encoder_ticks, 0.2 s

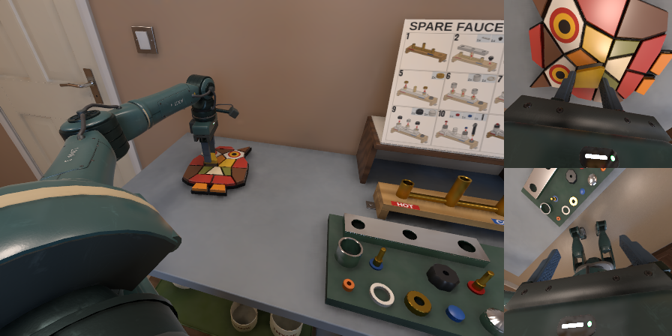R joints 145 20 -104 91 -39 97 -113, 349 -46 352, 0 0 -100, 0 -100 0, 110. L joints 76 73 -70 60 -96 93 116, 448 608 54, 1 -1 -100, -77 -64 0, 45. Torso joints 341. Base. Head 45 34. Camera 92 62 437, 58 58 -57, 71 -71 0
3700,2271,863,3079,1608,3150,768,110,2911,2873,1252,2726,953,3105,3367,45,341,0,0,2048,2560,2440

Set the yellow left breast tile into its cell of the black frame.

3699,2271,863,3079,1608,3150,768,110,2908,2874,1252,2726,954,3102,3364,40,341,0,0,2048,2559,2440
